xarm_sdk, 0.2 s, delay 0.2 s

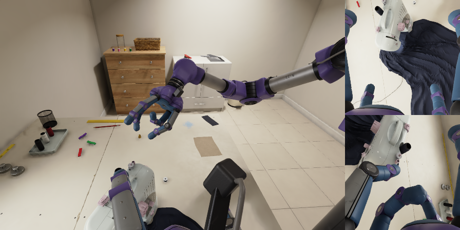R 690 -366 316, 65 46 -61, 59 -81 2, 47, tips 0 -19 179, 109 0 179, 0 48 179, 26 0 113. L 737 7 403, 2 -65 -76, -97 -20 15, 195, tips 0 110 179, 110 0 179, 0 -110 179, -110 0 179. Camera 737 91 675, -24 -81 -54, -96 28 1
right.set_servo_cartesian([690.0, -366.1, 316.0, 178.4, -52.4, 37.4])
right.set_gripper_position(206)
right.move_thumb(0.0, -19.3, 179.2)
right.move_index(109.4, 0.0, 179.0)
right.move_middle(0.2, 47.6, 179.0)
right.move_ring(25.6, 0.0, 113.1)
left.set_servo_cartesian([736.8, 6.9, 402.8, 169.1, -39.0, -71.7])
left.set_gripper_position(850)
left.move_thumb(0.0, 109.8, 178.8)
left.move_index(109.9, 0.0, 178.8)
left.move_middle(0.0, -109.9, 178.8)
left.move_ring(-109.9, 0.0, 178.8)

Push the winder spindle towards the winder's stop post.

finish()
